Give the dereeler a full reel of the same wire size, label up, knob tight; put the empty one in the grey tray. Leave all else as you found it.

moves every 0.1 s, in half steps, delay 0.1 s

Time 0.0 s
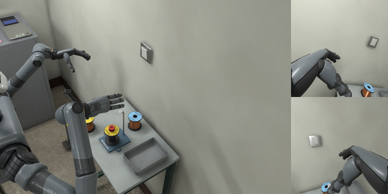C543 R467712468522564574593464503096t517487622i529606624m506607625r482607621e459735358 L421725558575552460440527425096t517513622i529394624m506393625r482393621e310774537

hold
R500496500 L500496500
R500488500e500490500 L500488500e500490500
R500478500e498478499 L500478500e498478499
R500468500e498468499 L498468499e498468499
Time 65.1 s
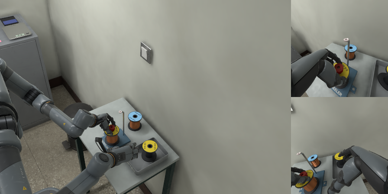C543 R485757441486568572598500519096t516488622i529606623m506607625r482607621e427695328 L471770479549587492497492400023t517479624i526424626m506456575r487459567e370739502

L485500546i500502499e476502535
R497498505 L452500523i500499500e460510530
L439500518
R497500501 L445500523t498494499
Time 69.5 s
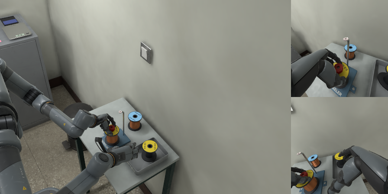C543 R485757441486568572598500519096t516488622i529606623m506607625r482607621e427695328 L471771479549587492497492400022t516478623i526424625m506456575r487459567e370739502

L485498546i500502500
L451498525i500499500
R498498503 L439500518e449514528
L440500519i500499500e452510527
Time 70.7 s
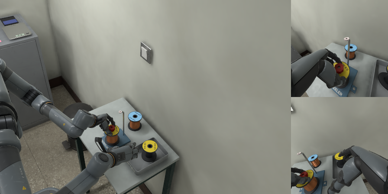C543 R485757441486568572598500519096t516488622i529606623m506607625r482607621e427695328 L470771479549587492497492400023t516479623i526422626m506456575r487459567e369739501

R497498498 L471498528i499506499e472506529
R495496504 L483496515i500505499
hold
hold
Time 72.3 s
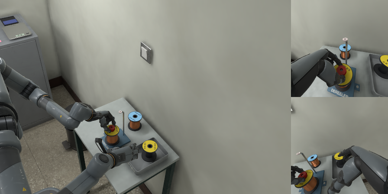C543 R485757440486568572598500519096t516488622i529606623m506607625r482607621e426695328 L468771483545587479470492405012t516473623i525432624m506456574r487459565e361739514

Lt508461482i497538481m500500497r500500497
L498500503t508464484i497536482m500500497
Lt508467487i497533485m500500497r500500497
Lt508471488i498530487m500500497
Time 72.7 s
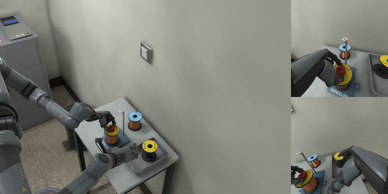C543 R485757440486568572598500519096t516488622i529606623m506607625r482607621e426695328 L468771483545586479470492405011t513471623i525432624m506456569r487459561e361739513

L498500503t508474490i498527489m500500497r500499497
L499500504500506500500t507477492i498524491m500500497r500499497
L499500504500520500500t506478493i498523492m500500497e492490529
L500500507500530500500r500499498
L501500506500532500500t505477493m500499498
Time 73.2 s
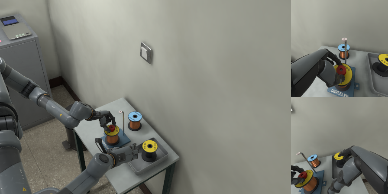C543 R485757440486568572598500519096t516488622i529606623m506607625r482607621e426695328 L468771483544587475464492407012t515472623i525432625m506456565r487458557e360738516

L501498506500532500500t505476492
L501500506500532500500
L501500506501532498500t505474491i498524491
L501498506500534500500t505473491i498525490e494476537
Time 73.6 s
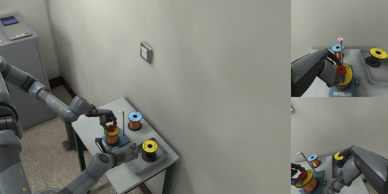C543 R485757440486568572598500519096t516488622i529606623m506607625r482607621e426695328 L468771483537587466443492418013t516473623i525433625m506455563r486457556e357735523

L504498505500534500500t505472490i498526490
L504498505500532500500
L502498504500528500500
L502498504498520499500
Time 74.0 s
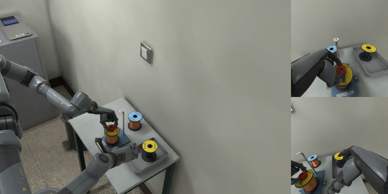C543 R485757440486568572598500519096t516488622i529606623m506607625r482607621e426695328 L469771484527587459425492434013t517473623i525433624m506455563r486457556e356730530

L501498503498514499500
L501498503500512500500
L501498503500512500500e506484516
L501498503500512500500
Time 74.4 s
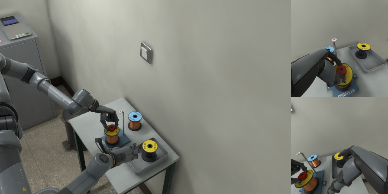C543 R485757440486568572598500519096t516488622i529606623m506607625r482607621e426695328 L469771484523587455418492443013t517473623i525433624m506455563r486457556e356728533

L501498503500510500500
hold
Lt503472490i498525490
hold
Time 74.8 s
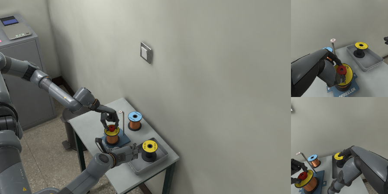C543 R485757440486568572598500519096t516488622i529606623m506607625r482607621e426695328 L469771484520586454415492448013t517473623i525433624m506455563r486457556e357726535

hold
hold
hold
hold
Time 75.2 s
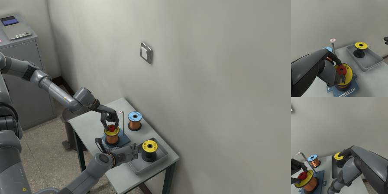C543 R485757440486568572598500519096t516488622i529606623m506607625r482607621e426695328 L469771484520586454415492448013t517473623i525433624m506455563r486457556e357726535

hold
hold
hold
hold
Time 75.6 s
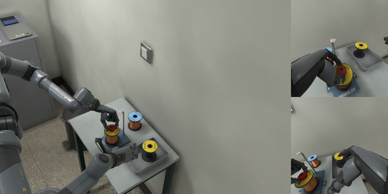C543 R485757440486568572598500519096t516488622i529606623m506607625r482607621e426695328 L469771484520586454415492448013t517473623i525433624m506455563r486457556e357726535

hold
hold
hold
hold
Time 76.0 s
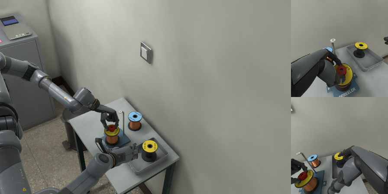C543 R485757440486568572598500519096t516488622i529606623m506607625r482607621e426695328 L469771484520586454415492448013t517473623i525433624m506455563r486457556e357726535

hold
hold
hold
hold
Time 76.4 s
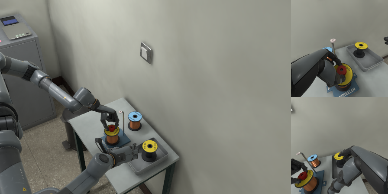C543 R485757440486568572598500519096t516488622i529606623m506607625r482607621e426695328 L469771484520586454415492448013t517473623i525433624m506455563r486457556e357726535

hold
hold
hold
hold
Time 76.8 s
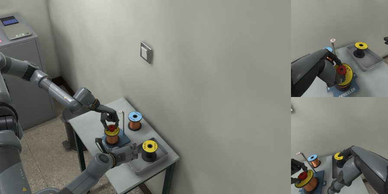C543 R485757440486568572598500519096t516488622i529606623m506607625r482607621e426695328 L469771484520586454415492448013t517473623i525433624m506455563r486457556e357726535

hold
hold
hold
Lt502472490
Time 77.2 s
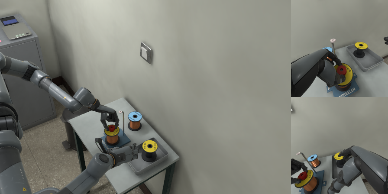C543 R485757440486568572598500519096t516488622i529606623m506607625r482607621e426695328 L469771484520586454415492448013t517473623i525433624m506455563r486457556e357726535

hold
hold
hold
hold
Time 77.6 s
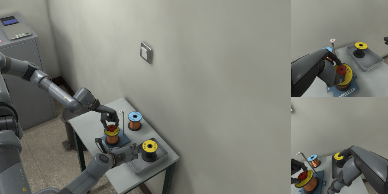C543 R485757440486568572598500519096t516488622i529606623m506607625r482607621e426695328 L469771484520586454415492448013t516473623i525433624m506455563r486457556e357726535

hold
hold
hold
Lt504473491i498525491
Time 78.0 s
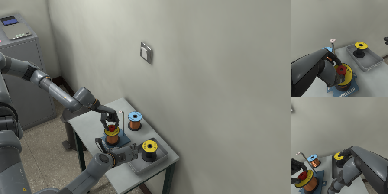C543 R485757440486568572598500519096t516488622i529606623m506607625r482607621e426695328 L469771484520586454415492448013t515473623i525433624m506455563r486457556e357726535

hold
hold
hold
Lt503475492i498524491
